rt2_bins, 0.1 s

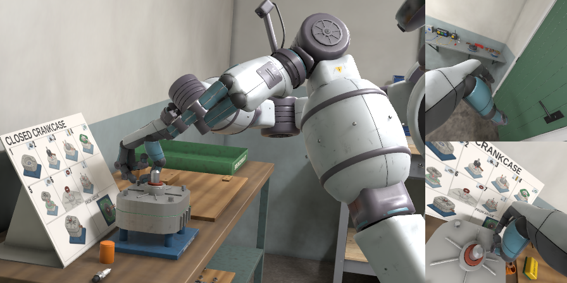R 788 25 985, 0 1 -100, 98 -19 0, 0, tips 25 43 133, 27 71 136, 9 54 82. L 532 589 1232, 79 5 -61, 9 -100 4, 68, tips 21 2 153, 21 -118 155, 9 -54 93. Base. Camera 272 1553 1380, 21 -96 -17, -97 -23 7

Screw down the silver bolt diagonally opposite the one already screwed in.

0 129 128 128 128 128 159 233 128 125 128 128 130 128 128 128 131 128 128 128 128 128 128 110 128 128 128 128 128 128 128 128 128 128 128 128
